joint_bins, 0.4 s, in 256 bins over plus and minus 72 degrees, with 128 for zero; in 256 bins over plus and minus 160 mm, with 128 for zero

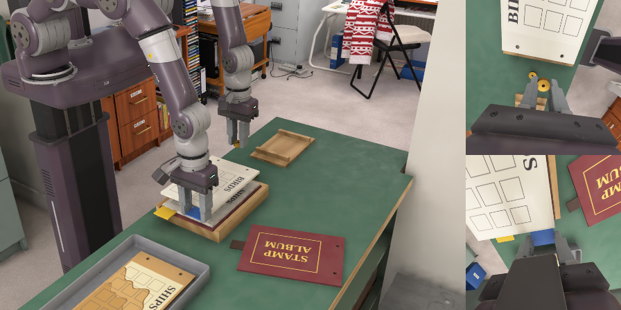R joints 0 46 32 77 0 24 -90, 487 -189 87, 1 0 -100, 100 -1 1, 43. L joints -16 32 38 90 0 19 106, 421 86 121, 1 0 -100, -100 -1 -1, 24. Torso joints 859. Base. Camera 1049 -892 747, -48 72 -50, 84 55 -1

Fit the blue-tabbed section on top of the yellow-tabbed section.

128 130 128 127 128 127 128 91 128 128 128 128 128 128 128 0 128 128 128 128
